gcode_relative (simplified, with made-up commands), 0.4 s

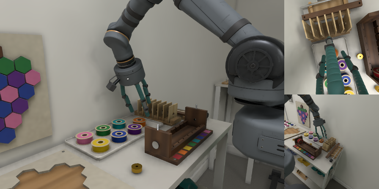R 531 12 73, 1 -44 -90, -87 -45 21, 76. Base. Camera 53 609 308, 61 -76 -23, -78 -63 0

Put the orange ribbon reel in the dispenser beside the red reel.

G91 G1 X0.1 Y0.2 Z-2.9 A0.0 B-0.1 C-0.3 S75.7
